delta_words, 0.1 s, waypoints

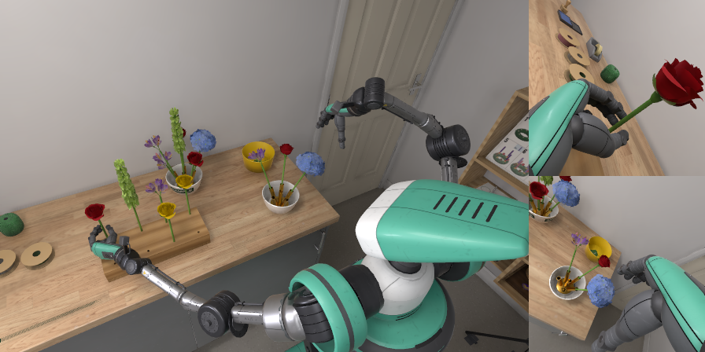R 240 605 834, 0 100 0, -47 0 88, 96, tips 15 -12 123, 21 106 124, 4 106 125, -13 107 122, -28 104 102. L -516 953 699, -34 12 93, 94 -1 34, 12, tips 15 -33 124, 24 -60 125, 6 -61 125, -10 -40 65, -22 -40 58. Base. Camera 1091, 3 69 72, 100 -5 0

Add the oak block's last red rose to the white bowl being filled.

R right 0 L near 4 tipaway 0 open 1t500500500i500500500m500500500r500500500l501500500 B500500500
